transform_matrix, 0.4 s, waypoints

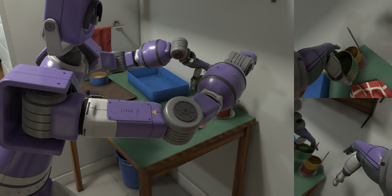R 674 198 1065, 30 48 -82, 43 70 57, 96, tips 15 -12 123, 21 106 124, 4 106 125, -13 107 122. L 583 411 943, 11 5 -99, -87 -47 -12, 96, tips 15 7 123, 24 -130 110, 2 -108 126, -15 -104 121. Base. Camera 275 -794 1461, 4 90 -43, 100 -6 -2
right matrix: -0.853 0.429 0.298 0.674 0.522 0.701 0.485 0.198 -0.001 0.569 -0.822 1.065; gripper: 0.096; thumb: 0.015 -0.012 0.123; index: 0.021 0.106 0.124; middle: 0.004 0.106 0.125; ring: -0.013 0.107 0.122
left matrix: 0.476 -0.873 0.108 0.583 -0.880 -0.473 0.053 0.411 0.004 -0.120 -0.993 0.943; gripper: 0.096; thumb: 0.015 0.007 0.123; index: 0.024 -0.130 0.110; middle: 0.002 -0.108 0.126; ring: -0.015 -0.104 0.121
base: 0.000 0.000 0.000

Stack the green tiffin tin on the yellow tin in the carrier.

right matrix: -0.853 0.429 0.297 0.673 0.522 0.701 0.486 0.198 0.000 0.569 -0.822 1.065
left matrix: 0.474 -0.873 0.113 0.644 -0.881 -0.470 0.058 0.399 0.003 -0.127 -0.992 0.930; thumb: 0.006 -0.023 0.121; index: 0.024 -0.130 0.111; middle: 0.004 -0.080 0.126; ring: -0.011 -0.077 0.123
